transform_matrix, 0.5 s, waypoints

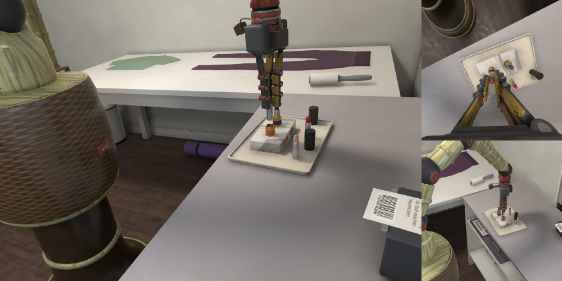R 658 50 128, 0 0 -100, 61 79 0, 13. Camera 671 -639 384, -22 86 -46, 98 18 -12
matrix: -0.794 0.608 0.004 0.658 0.608 0.794 -0.002 0.050 -0.004 0.001 -1.000 0.128; gripper: 0.013

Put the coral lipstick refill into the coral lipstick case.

matrix: -0.793 0.609 0.002 0.658 0.609 0.793 -0.004 0.050 -0.004 -0.002 -1.000 0.119; gripper: 0.012
